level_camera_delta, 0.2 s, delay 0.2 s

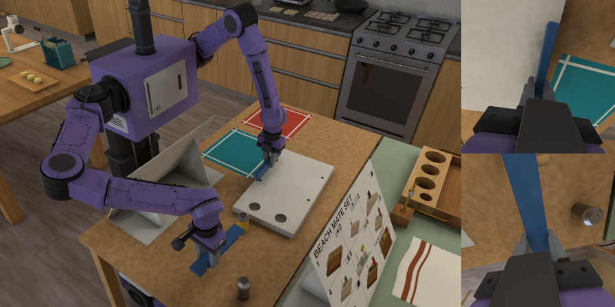R -59 832 596, 0 100 0, 78 0 -63, 39. L 153 858 1050, 0 100 0, -85 0 53, 18. Base. Camera 1724, 0 61 79, 100 0 0

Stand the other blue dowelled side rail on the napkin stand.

R500500500500500500490 L500512500500500500482 B500500500
